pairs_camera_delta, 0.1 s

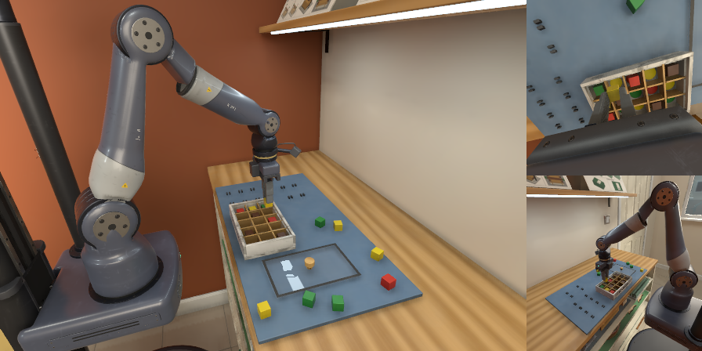R 14 62 857, 6 91 42, 27 39 -88, 21. Base. Camera 509, -5 -91 -42

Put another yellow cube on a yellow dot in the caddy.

position x=+0 y=+5 z=-3 rotation rx=+0.1 ry=+0.1 rz=+0.2 grip=-2 | base forward=+0 left=+0 turn_left=+0.0
